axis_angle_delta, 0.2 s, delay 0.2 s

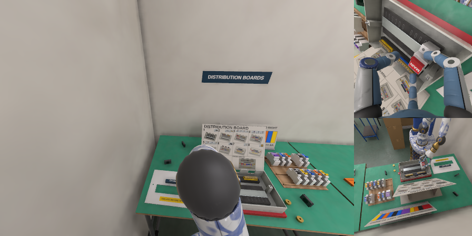R 409 -84 97, 19 -54 -82, 13 84 -53, 61, tips 0 -40 146, 32 16 147, -35 20 146. Base. Camera 29 158 720, 86 6 -51, 7 -100 0

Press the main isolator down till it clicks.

position: -0.1 0.0 3.7; rotation: 0.02 -1.00 -0.02 0.6; gripper: 8.3; thumb: 0.0 0.0 0.0; index: 1.6 2.2 0.0; middle: 0.0 0.0 0.0
base: 0.0 0.0 0.0
